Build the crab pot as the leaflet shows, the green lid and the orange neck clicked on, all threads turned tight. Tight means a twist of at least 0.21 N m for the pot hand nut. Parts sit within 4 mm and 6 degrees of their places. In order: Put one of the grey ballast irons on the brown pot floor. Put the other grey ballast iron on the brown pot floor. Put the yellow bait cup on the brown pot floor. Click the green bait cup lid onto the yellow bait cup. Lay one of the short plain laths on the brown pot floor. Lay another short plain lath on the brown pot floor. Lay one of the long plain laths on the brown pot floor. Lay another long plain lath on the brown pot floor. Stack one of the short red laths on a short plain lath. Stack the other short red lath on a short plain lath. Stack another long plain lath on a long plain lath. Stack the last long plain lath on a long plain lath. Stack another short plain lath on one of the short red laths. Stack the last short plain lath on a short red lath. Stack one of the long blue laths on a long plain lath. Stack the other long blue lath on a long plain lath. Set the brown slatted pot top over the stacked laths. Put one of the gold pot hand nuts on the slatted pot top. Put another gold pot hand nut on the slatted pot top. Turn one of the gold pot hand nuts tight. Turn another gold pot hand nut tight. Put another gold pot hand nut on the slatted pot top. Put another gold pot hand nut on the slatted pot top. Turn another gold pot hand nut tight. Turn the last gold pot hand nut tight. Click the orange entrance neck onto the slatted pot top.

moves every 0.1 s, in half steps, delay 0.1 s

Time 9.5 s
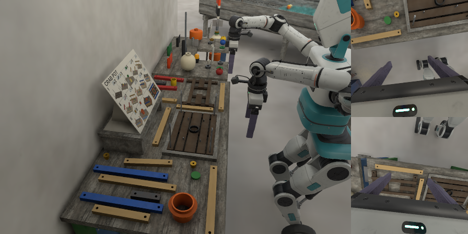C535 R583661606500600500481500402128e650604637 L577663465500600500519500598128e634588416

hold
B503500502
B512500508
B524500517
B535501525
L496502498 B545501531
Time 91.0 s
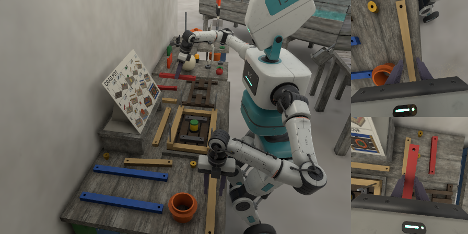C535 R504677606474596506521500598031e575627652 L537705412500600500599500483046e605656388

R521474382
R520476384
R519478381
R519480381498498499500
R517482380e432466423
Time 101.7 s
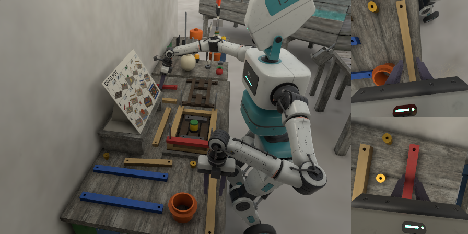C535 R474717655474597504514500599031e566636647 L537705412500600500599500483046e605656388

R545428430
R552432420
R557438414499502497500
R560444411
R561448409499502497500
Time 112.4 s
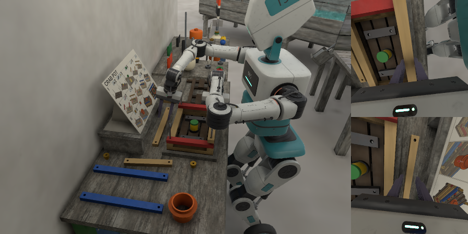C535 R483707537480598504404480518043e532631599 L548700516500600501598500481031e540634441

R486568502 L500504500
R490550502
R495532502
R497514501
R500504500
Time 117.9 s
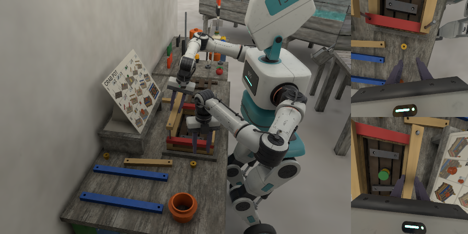C535 R500685526480598504404479518033e533617596 L527688455500600500599500513046e573632396

R500556500 L450486513504474502500
R500570500 L422500522505452502500
R500560500 L400514527507436503503
R500540500500500500513 L388524528509424504500
R500518500 L386532529508418506500e449510549
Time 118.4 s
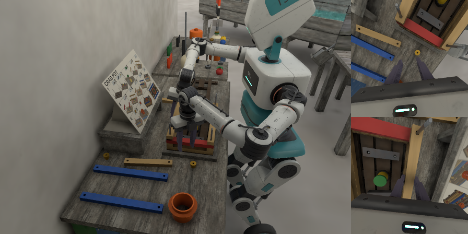C535 R499699526480598504404479518033e532624595 L505689461497600505582499557049e561633405

L385538527507418510500e449508554
L385544527504420511500e450512561
L387546526504422511500
L400546523501432512500
L416544517502444510500
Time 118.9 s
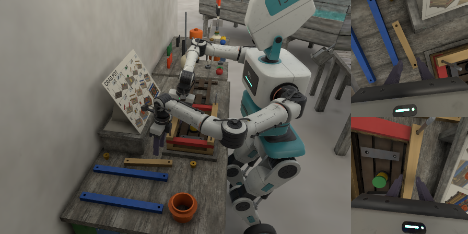C535 R499700526480598504404479518046e532625595 L475701468486599503523500597049e547636424

L442538511501464507500
L469530506500484504500
L486516502
hold
L498500499499500502500
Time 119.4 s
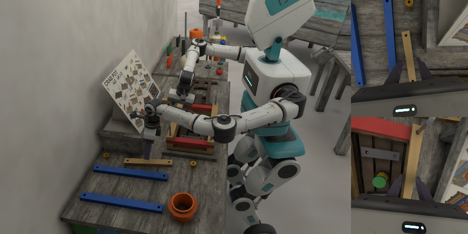C535 R499700526480598504404479518046e532625595 L467707469483599501506500600049e543640431

L500500500
hold
L500502500
L498514499
L498530499
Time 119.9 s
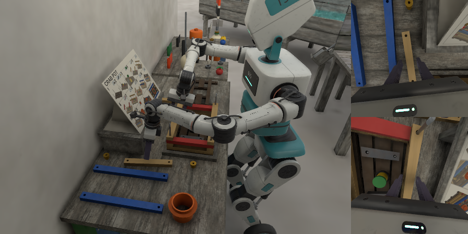C535 R499700526480598504404479518046e532625595 L466708469482598501506500600049e543640431

L500550500
L501562498
L501554498
L498534499e500512504
L500516500e499500502
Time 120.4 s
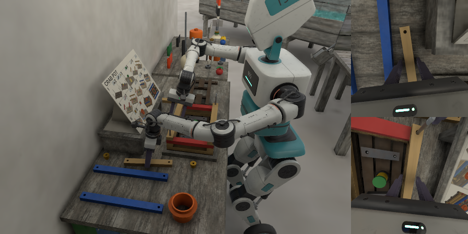C535 R499700526480598504404479518046e532625595 L466722469483598501506500600049e544646433

hold
hold
L498498499500498500468
hold
hold
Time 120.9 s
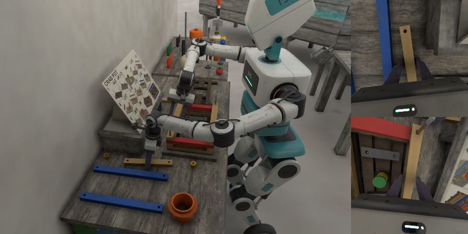C535 R499700526480598504404479518046e532625595 L466722469483598501505500600049e543646433

hold
hold
hold
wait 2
R504486502 L500484500
R505466509 L502464501
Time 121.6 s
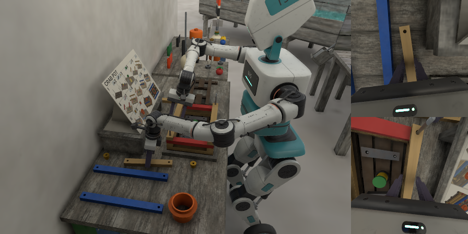C535 R500699526480598504404479518046e532624596 L466721469483598501505500600031e543645433

R500446535 L505430502
R494432561500502500503 L513404506
R490434585501506498500 L524388511
R487444602499512497500 L538388513e510446474
R485454610500526496500 L553396519e515448472
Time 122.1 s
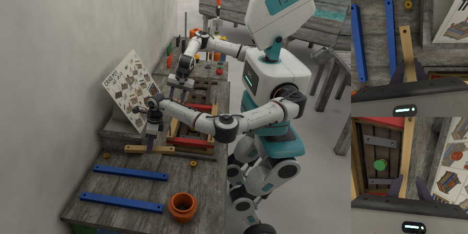C535 R498683544480598504405480523049e538617612 L471695471482598501505500600031e545634427

R484462613499542493500 L568406524e517452473
R484468613499554493500e536488556 L583420529499502497500
R483474615497562492500 L594434534501504498500
R480484616496570494500 L603450538501508498500
R476494616494576493500 L609468541501512498500
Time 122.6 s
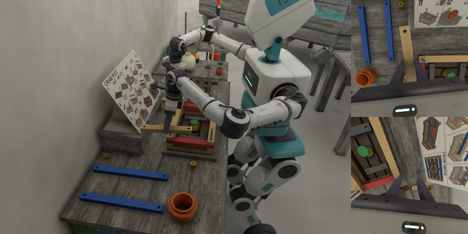C535 R493674579492599508434488574049e548615627 L498674481481598501509500600031e550624419

R470504614493582492500 L607486540499512497500
R468518609492584494500 L600500537499514497500
R461536601493582497500 L571510528502512496500
R454552591494576499500 L542516515502506496500
R451570574493562501500 L518512508
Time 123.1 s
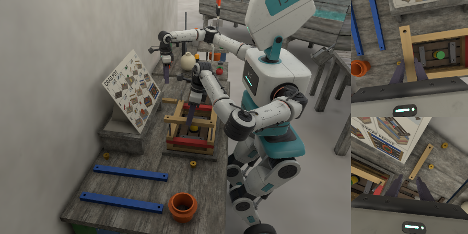C535 R482684607501600502504498600049e551621633 L517674487482598503518500598031e552624416

R448586556495544502500
R456596535499524502500
R464594517
R478572505e488522483
R491548500501498503500 L500500500e503492499
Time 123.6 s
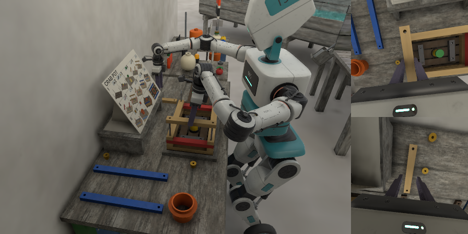C535 R474705614501600500520500598049e546631629 L517675488483598503518500598031e552625416

R498520499 Le501494498
Re501502503
hold
R500502500
hold
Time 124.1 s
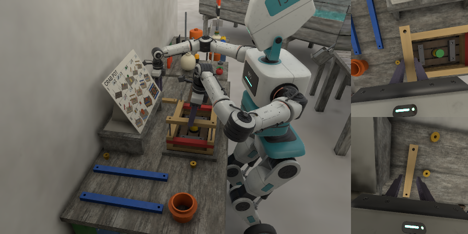C535 R473708614500600500519500598049e546631629 L517675488483598503518500598031e552625416

hold
L498506499
L498512499
L501516498
L501514498
L500514500
